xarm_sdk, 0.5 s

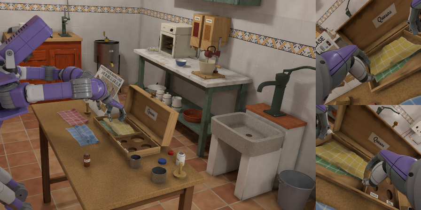R 618 -94 122, 0 0 -100, 100 0 0, 37, tips 15 21 125, 21 73 125, 4 73 125, -12 73 122. L 618 95 122, 0 0 -100, -100 -1 0, 38, tips 15 -21 124, 21 -73 125, 4 -73 125, -12 -74 122. Base. Camera -56 -1684 877, 48 80 -35, 87 -49 8
right.set_servo_cartesian([617.7, -94.3, 122.3, 179.9, 0.1, 90.0])
right.set_gripper_position(326)
right.move_thumb(14.9, 21.0, 124.5)
right.move_index(21.4, 72.7, 125.1)
right.move_middle(4.3, 72.9, 125.0)
right.move_ring(-12.3, 72.9, 121.7)
left.set_servo_cartesian([617.9, 95.3, 122.4, -180.0, 0.0, -89.6])
left.set_gripper_position(336)
left.move_thumb(15.2, -20.5, 124.0)
left.move_index(21.1, -73.4, 125.5)
left.move_middle(4.1, -73.5, 125.1)
left.move_ring(-12.3, -73.9, 121.6)
base.move(0.0, 0.0, 0.0)

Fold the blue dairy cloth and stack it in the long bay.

right.set_servo_cartesian([549.1, -88.2, 103.0, 180.1, -0.3, 89.6])
right.set_gripper_position(345)
right.move_thumb(15.1, 19.7, 124.5)
right.move_index(21.4, 73.7, 125.1)
right.move_middle(4.3, 73.9, 125.0)
right.move_ring(-12.3, 73.9, 121.7)
left.set_servo_cartesian([548.3, 90.1, 102.4, -180.0, 0.3, -88.4])
left.set_gripper_position(361)
left.move_thumb(15.3, -18.8, 123.9)
left.move_index(21.1, -74.7, 125.5)
left.move_middle(4.1, -74.7, 125.1)
left.move_ring(-12.3, -75.1, 121.5)
base.move(0.0, -0.2, 0.0)
